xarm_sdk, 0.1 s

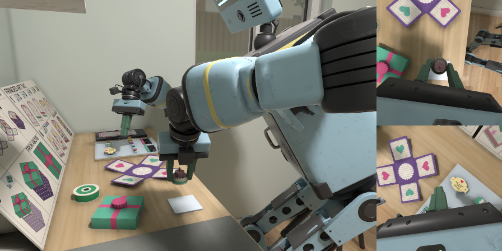R 610 -27 93, 10 41 -91, 97 -25 -1, 0. L 377 272 73, 12 -37 -92, -96 -29 -1, 39. Base. Camera 320 853 337, 6 -97 -23, -100 -7 1
right.set_servo_cartesian([609.6, -27.2, 92.5, -179.6, -24.9, 75.6])
right.set_gripper_position(0)
left.set_servo_cartesian([376.9, 271.7, 73.0, -179.6, -23.1, -73.6])
left.set_gripper_position(298)
base.move(0.0, 0.0, 0.0)

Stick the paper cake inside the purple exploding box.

right.set_servo_cartesian([609.8, -27.2, 92.3, -179.6, -24.9, 75.6])
left.set_servo_cartesian([401.5, 243.8, 76.1, -179.6, -23.1, -80.8])
left.set_gripper_position(283)
